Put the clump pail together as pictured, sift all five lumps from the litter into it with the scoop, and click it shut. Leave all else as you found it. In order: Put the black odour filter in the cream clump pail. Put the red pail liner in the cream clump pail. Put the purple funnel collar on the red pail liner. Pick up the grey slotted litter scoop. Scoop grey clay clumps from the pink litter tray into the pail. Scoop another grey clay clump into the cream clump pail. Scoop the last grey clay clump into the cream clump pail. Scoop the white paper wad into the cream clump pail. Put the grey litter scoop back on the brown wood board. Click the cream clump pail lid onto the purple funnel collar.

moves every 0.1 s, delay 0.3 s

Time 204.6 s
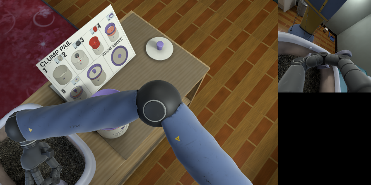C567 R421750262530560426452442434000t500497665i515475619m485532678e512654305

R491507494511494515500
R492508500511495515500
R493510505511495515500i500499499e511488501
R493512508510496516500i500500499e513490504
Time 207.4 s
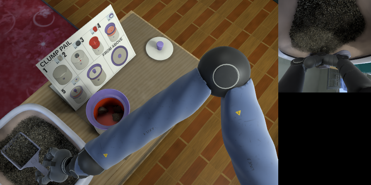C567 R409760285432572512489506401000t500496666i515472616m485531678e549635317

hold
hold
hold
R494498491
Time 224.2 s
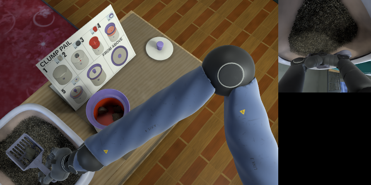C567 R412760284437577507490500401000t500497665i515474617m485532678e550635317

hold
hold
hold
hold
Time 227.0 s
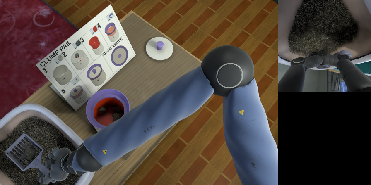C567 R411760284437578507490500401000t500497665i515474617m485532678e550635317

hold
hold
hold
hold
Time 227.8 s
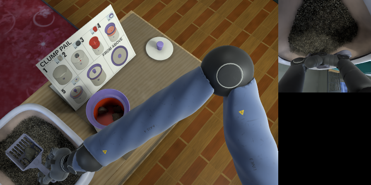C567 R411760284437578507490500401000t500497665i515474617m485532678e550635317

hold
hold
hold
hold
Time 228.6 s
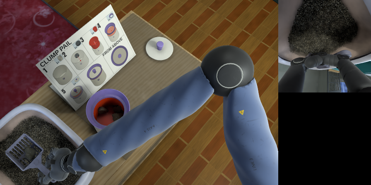C567 R411760284437578507490500401000t500497665i515474617m485532678e550635317

hold
hold
hold
hold
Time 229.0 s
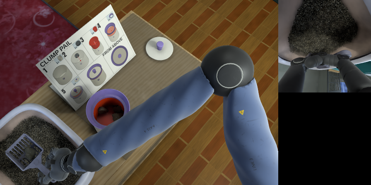C567 R411760284437578507490500401000t500497665i515474617m485532678e550635317

hold
hold
hold
hold
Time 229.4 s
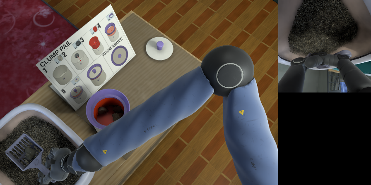C567 R411760284437578507490500401000t500497665i515474617m485532678e550635317

hold
hold
hold
hold
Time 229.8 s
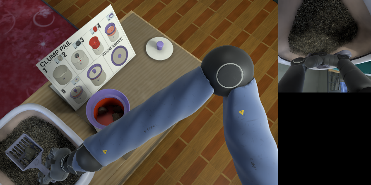C567 R411760284437578507490500401000t500497665i515474617m485532678e550635317

hold
hold
hold
hold
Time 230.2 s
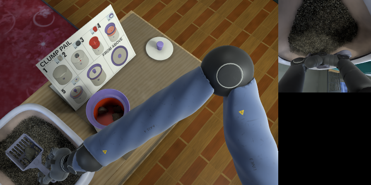C567 R411760284437578507490500401000t500497665i515474617m485532678e550635317

hold
hold
hold
hold
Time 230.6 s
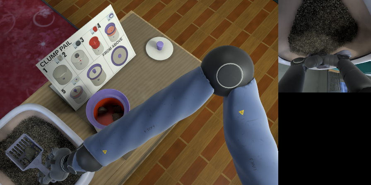C567 R411760284437578507490500401000t500497665i515474617m485532678e550635317

hold
hold
hold
hold
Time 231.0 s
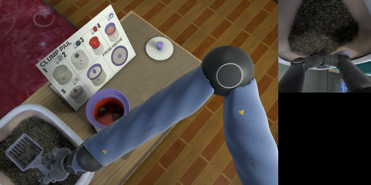C567 R411760284437578507490500401000t500497665i515474617m485532678e550635317

hold
hold
hold
hold
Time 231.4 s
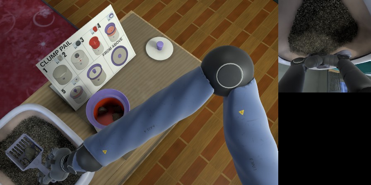C567 R411760284437578507490500401000t500497665i515474617m485532678e550635317

hold
hold
hold
hold
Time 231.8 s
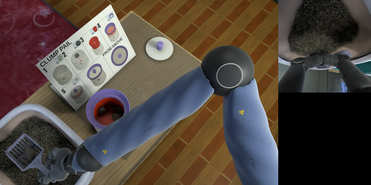C567 R411760284437578507490500401000t500497665i515474617m485532678e550635317

hold
hold
hold
hold
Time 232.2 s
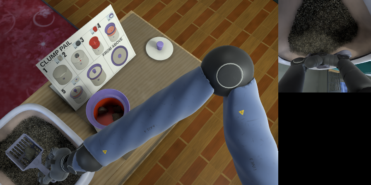C567 R411760284437578507490500401000t500497665i515474617m485532678e550635317

hold
hold
hold
hold
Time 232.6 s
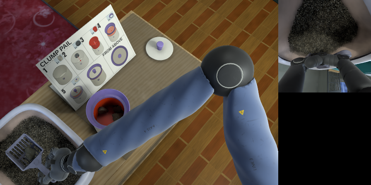C567 R411760284437578507490500401000t500497665i515474617m485532678e550635317

hold
hold
hold
hold
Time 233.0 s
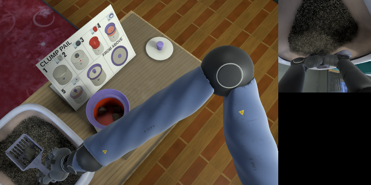C567 R411760284437578507490500401000t500497665i515474617m485532678e550635317

hold
hold
hold
R502485496500508499500
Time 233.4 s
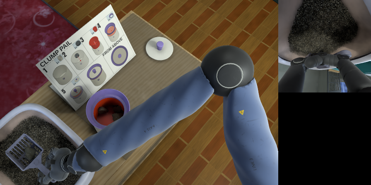C567 R411760284437578507490500401000t500497665i515474617m485532678e550635317

R505472494499516498500
R510465492499519498500e495468472
R517467493499519498500e499468472
R526468495499519498500e506468474
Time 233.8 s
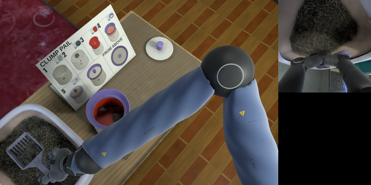C567 R412757284438578511482500402000t500497665i515474617m485532678e550633316

R533471497500519499500e509470475
R537478497501520499500e508472475
R538484497501520499500e505476476
R537490496500520499500e501479476
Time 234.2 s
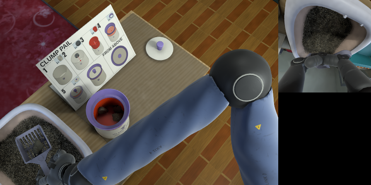C567 R423742282446580527454498411000t500497665i515474617m485532678e552616302

R537495497500520499500e498481477
R538499497501520499500e495483477
R538499497501519499500e495485477
R539500498500519499500e496486478
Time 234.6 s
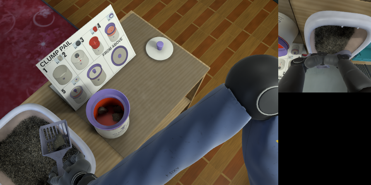C567 R437738282454580539433498425000t500497665i515474617m485532678e554609295

R539499500500519499500
R534500507500516499500
R528500515500512499500
R520500526499508499500e516504514
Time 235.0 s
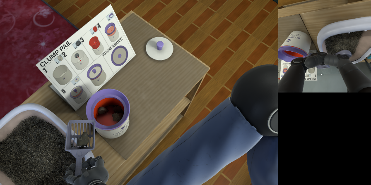C567 R455738281468580551414498448000t500497665i515474617m485532678e553600284

R513500534498505500500e523508522
R509500538498502500500e526512528
R507500538498500500500e529514530
R506496533496500501500e535514530
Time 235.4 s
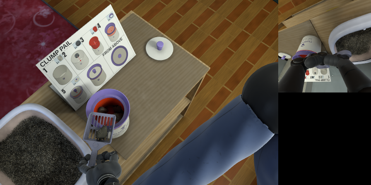C567 R464738292474581553409497460000t500497665i515474617m485532678e560601289

R505492525492500502500e540515529
R503486514488500502500
R502483506484500502500
R500481502482500503500
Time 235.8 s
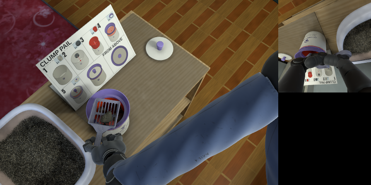C567 R467738305474584548408494460000t500497665i515474617m485532678e570605298

R500482502482499503500
R500482502482499504500
R500482503481500504500e537525522
R501483504481500503500e533525520
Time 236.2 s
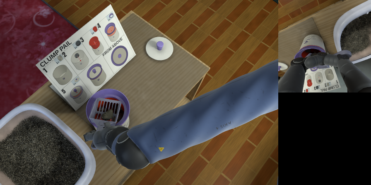C567 R468732307471591528409482463000t500497665i515474617m485532678e589612308

R501483504481499503500e529526520
R501484506481499503500e527528520
R502484509481500503500i500502503e524530520
R502485511481500503500i500502504e522531519
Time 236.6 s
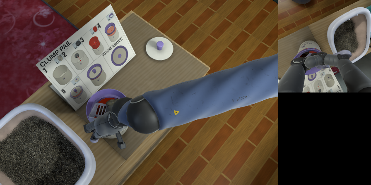C567 R468726309466594503410468470000t500497665i515474617m485532678e604621316

R502487511482500503500e518529517
R501491507488500502500i500501504e512519511
hold
Ri500500501
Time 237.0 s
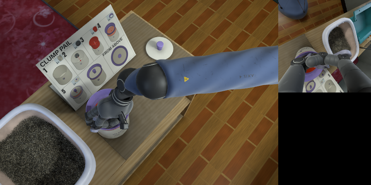C567 R469719313461589475412456482000t500497665i515475620m485532678e615635325

hold
hold
hold
hold
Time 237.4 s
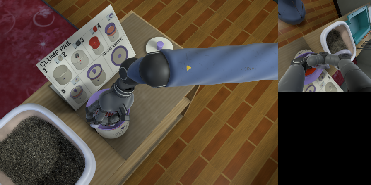C567 R468719313460587472412455483000t500497665i515475622m485532678e616636326

hold
hold
hold
hold
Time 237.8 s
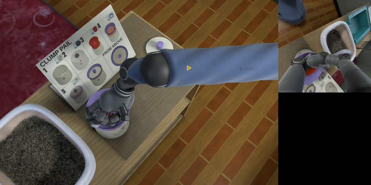C567 R469719314460587472412455484000t500497665i515475621m485532678e616636326

hold
hold
hold
hold
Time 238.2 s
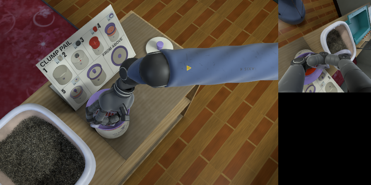C567 R469719314460587472412455483000t500497665i515475621m485532678e616636326

hold
hold
hold
hold
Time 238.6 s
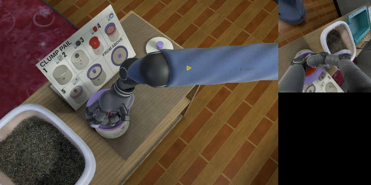C567 R469719314460587472412455483000t500497665i515475621m485532678e616636326

hold
hold
hold
hold
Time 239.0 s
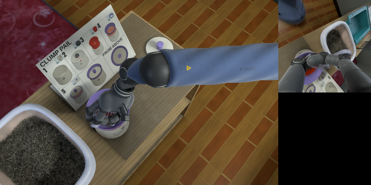C567 R469719314460587472412455483000t500497665i515475621m485532678e616636326

hold
hold
hold
hold
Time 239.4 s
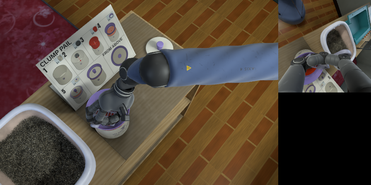C567 R469719314460587472412455483000t500497665i515475621m485532678e616636326

hold
hold
hold
hold
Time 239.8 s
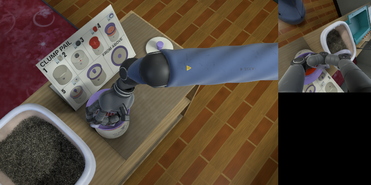C567 R469719314460587472412455483000t500497665i515475621m485532678e616636326

hold
hold
hold
hold
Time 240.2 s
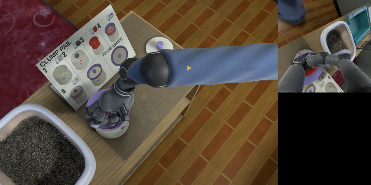C567 R469719314460587472412455483000t500497665i515475621m485532678e616636326

hold
hold
hold
hold
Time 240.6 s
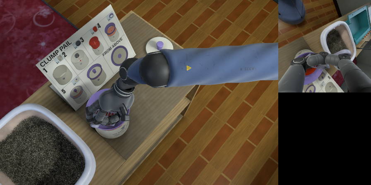C567 R469719314460587472412455483000t500497665i515475621m485532678e616636326

hold
hold
hold
hold
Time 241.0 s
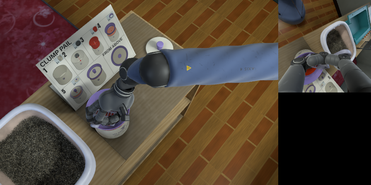C567 R469719314460587472412455483000t500497665i515475621m485532678e616636326

hold
hold
hold
hold
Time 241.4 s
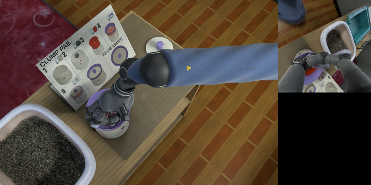C567 R469719314460587472412455483000t500497665i515475621m485532678e616636326

hold
hold
hold
hold
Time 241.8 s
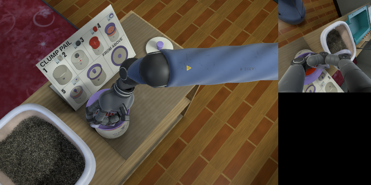C567 R469719314460587472412455483000t500497665i515475621m485532678e616636326

hold
hold
hold
hold
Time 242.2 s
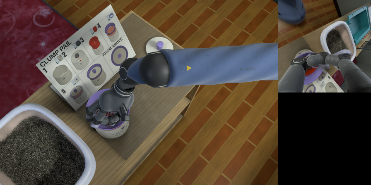C567 R469719314460587472412455483000t500497665i515475621m485532678e616636326

hold
hold
hold
hold
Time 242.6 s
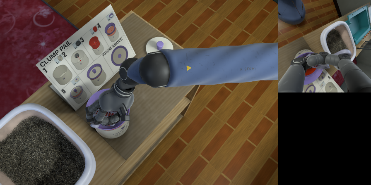C567 R469719314460587472412455483000t500497665i515475621m485532678e616636326

hold
R499483495499499501500
R498468490498499501500
R493464487497498500500e494489494
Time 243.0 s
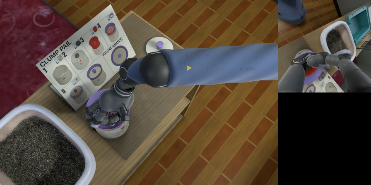C567 R469719314460587472412455483000t500497665i515475621m485532678e616636326

R484472485497495500500e482488495
R469487483498490500500e464491498
R457499481498485500500e448495500
R451506479497483499500e437497499
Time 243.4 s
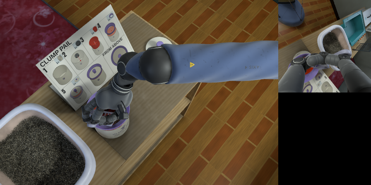C567 R466708310460586468413453483000t500497665i515475621m485532678e616633324

R449506478497482500500e434497496
R450507478498482500500e434499492
R450507478498483501500e432500488
R451508478498483501500
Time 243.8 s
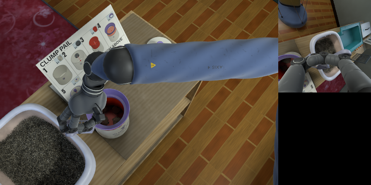C567 R449707303469585457418453467000t500497665i515475621m485532678e595629323

R455512480499484501500
R468528485500488501500
R482542489501492501500
R492549494502494502500
